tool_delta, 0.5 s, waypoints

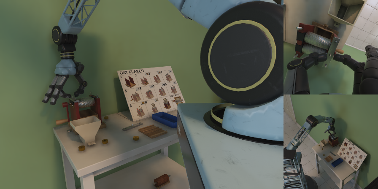R -337 186 852, 1 100 -1, -61 0 -79, 18, tips 0 -22 158, 30 110 168, 0 19 161, -30 113 167. Base. Camera 1155, -1 22 98, 100 4 0

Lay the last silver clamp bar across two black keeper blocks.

R501500490500500500506t500497499i500514490m500503499r500511490
